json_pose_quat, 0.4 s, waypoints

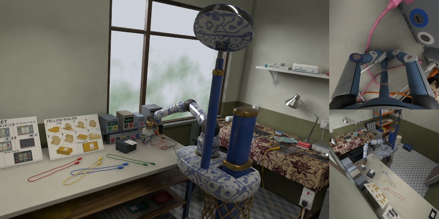R 686 48 18, 34 -7 -94, 29 -94 18, 14, tips 0 -16 146, 12 7 144, -12 7 145. Base. Camera -876 1146 818, 75 -61 -26, -61 -79 9
{"arm": {"position": [0.686, 0.048, 0.018], "rotation": [0.065, 0.971, 0.163, 0.164], "gripper": 0.014, "thumb": [0.000, -0.016, 0.146], "index": [0.012, 0.007, 0.144], "middle": [-0.012, 0.007, 0.145]}, "base": [0.000, 0.000, 0.000]}

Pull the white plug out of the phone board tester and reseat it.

{"arm": {"position": [0.683, 0.048, 0.018], "rotation": [0.110, 0.937, 0.156, 0.291], "gripper": 0.010, "thumb": [0.000, -0.015, 0.145], "middle": [-0.010, 0.005, 0.144]}}
